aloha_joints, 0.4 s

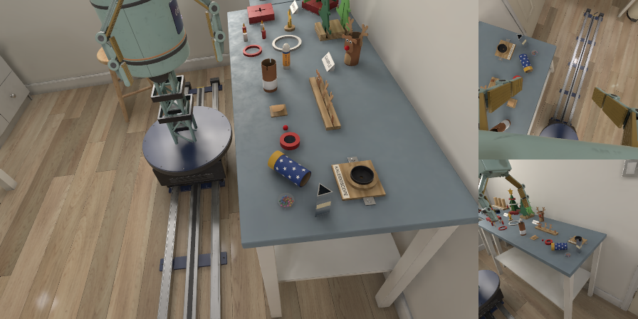R joints 71 30 130 -45 2 -127, 235 -636 291, 7 -30 -95, -98 -19 -2, 176. Torso joints 221. Base. Camera 389 -1182 628, -7 65 -75, 99 -4 -14
[1.245, 0.521, 2.276, -0.791, 0.038, -2.218, 1.00, 0.221, 0.000, 0.000, 0.000]

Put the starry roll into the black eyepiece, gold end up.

[1.247, 0.523, 2.276, -0.772, 0.037, -2.238, 1.00, 0.221, 0.000, 0.075, 0.000]
